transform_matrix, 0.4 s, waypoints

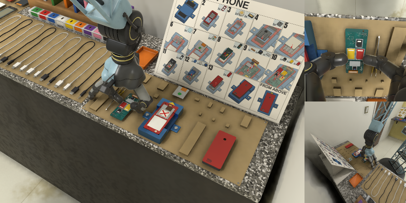R 696 176 12, -1 0 -100, -60 80 1, 29, tips 0 -27 158, 30 111 167, 0 25 160, -30 111 167. Base. Camera 537 -428 673, 26 64 -72, 93 -37 0
matrix: -0.800 -0.599 -0.008 0.696 -0.599 0.800 0.004 0.176 0.004 0.008 -1.000 0.012; gripper: 0.029; thumb: 0.000 -0.027 0.158; index: 0.030 0.111 0.167; middle: 0.000 0.025 0.160; ring: -0.030 0.111 0.167
base: 0.000 0.000 0.000

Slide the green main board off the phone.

matrix: -0.800 -0.599 0.000 0.697 -0.599 0.800 0.006 0.176 -0.004 0.005 -1.000 0.012; gripper: 0.031; thumb: 0.000 -0.028 0.158; middle: 0.000 0.026 0.160; ring: -0.030 0.111 0.168
